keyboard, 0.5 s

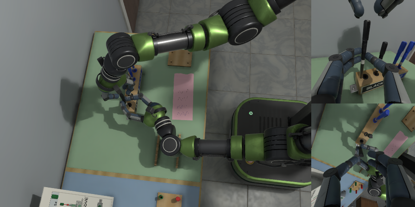R -197 928 378, 6 100 6, 84 -8 54, 22, tips 0 -20 145, 12 19 147, -12 19 146. L -197 1021 375, -89 2 46, 46 0 89, 5, tips 0 12 145, 12 -10 146, -12 -10 146. Base. Camera 1145, -8 94 34, 100 9 0

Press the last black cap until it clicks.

R> d5 f9 w4 k1 j1 L> x5
